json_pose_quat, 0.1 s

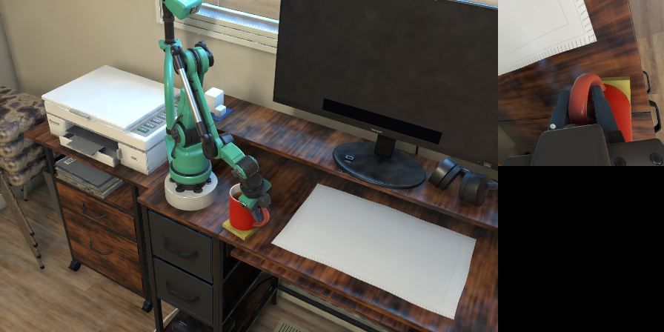R 143 -194 72, 29 18 -94, -79 -51 -34, 21. Camera -144 -1043 860, 23 78 -59, 97 -25 4
{"arm": {"position": [0.143, -0.194, 0.072], "rotation": [0.151, -0.864, 0.473, -0.084], "gripper": 0.021}}

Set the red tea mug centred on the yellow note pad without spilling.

{"arm": {"position": [0.143, -0.194, 0.068], "rotation": [0.153, -0.864, 0.473, -0.080], "gripper": 0.000}}
